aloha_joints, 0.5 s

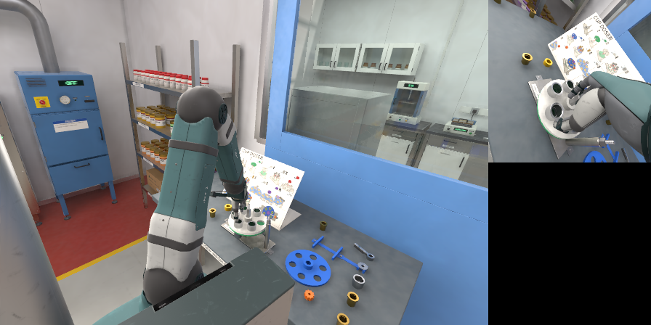R joints 56 18 129 -5 -3, 341 -387 145, -2 -2 -100, 60 -80 0, 36, tips 15 12 124, 15 82 126, 7 43 74. Torso joints 718. Base. Camera -281 113 729, 71 -58 -40, -62 -78 5
[0.971, 0.317, 2.255, -0.080, -0.050, 0.38, 0.015, 0.012, 0.124, 0.015, 0.082, 0.126, 0.007, 0.043, 0.074, 0.718, 0.000, 0.000, 0.000]

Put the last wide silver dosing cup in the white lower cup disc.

[1.191, 0.160, 2.237, 0.095, -0.039, 0.38, 0.015, 0.012, 0.124, 0.015, 0.082, 0.126, 0.007, 0.043, 0.073, 0.718, 0.000, 0.000, 0.000]
